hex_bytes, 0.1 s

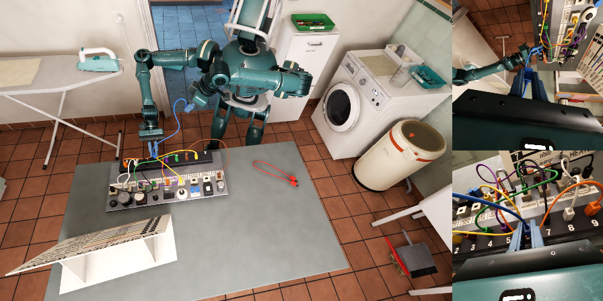R -293 888 574, 15 56 -82, -99 1 -17, 13. L -108 601 615, -55 83 10, -18 0 -98, 17. Base. Camera 968, 5 82 57, 100 -6 0

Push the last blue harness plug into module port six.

80B8007E3800800800FFF800800800800800800FF4800800800
